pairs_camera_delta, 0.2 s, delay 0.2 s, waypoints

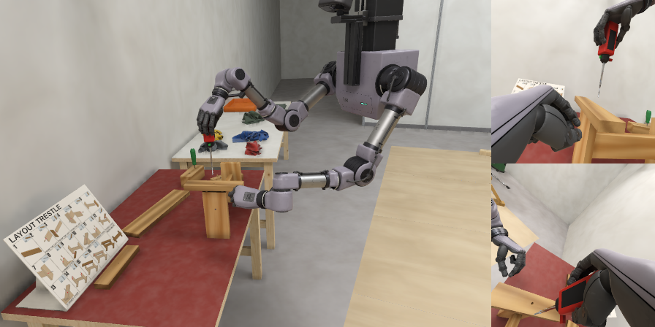R -128 -125 1343, -11 93 35, -42 27 -87, 32, tips -6 20 121, 22 62 123, 5 70 125, -14 78 121, -32 65 109. L -28 126 1319, -30 24 93, 92 32 21, 3, tips 15 -37 124, 21 -55 125, 5 -55 125, -11 -40 66, -27 -38 60. Base. Camera 801, -6 -94 -34

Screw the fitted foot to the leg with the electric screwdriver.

R: position x=+4 y=+10 z=-23 rotation rx=-0.4 ry=-2.5 rz=-1.6 grip=-15 thumb thumb_x=+18 thumb_y=+46 thumb_z=-16 index index_x=-2 index_y=-22 index_z=-11 middle middle_x=+1 middle_y=-16 middle_z=-6 ring ring_x=+4 ring_y=-8 ring_z=-2 little little_x=+1 little_y=+0 little_z=+0 | L: position x=+0 y=+1 z=+0 grip=-3 thumb thumb_x=+1 thumb_y=-4 thumb_z=-1 index index_x=+0 index_y=+2 index_z=-1 middle middle_x=+0 middle_y=+2 middle_z=-1 ring ring_x=+0 ring_y=+0 ring_z=-1 little little_x=+0 little_y=+0 little_z=-1 | base forward=+0 left=+0 turn_left=+0.0
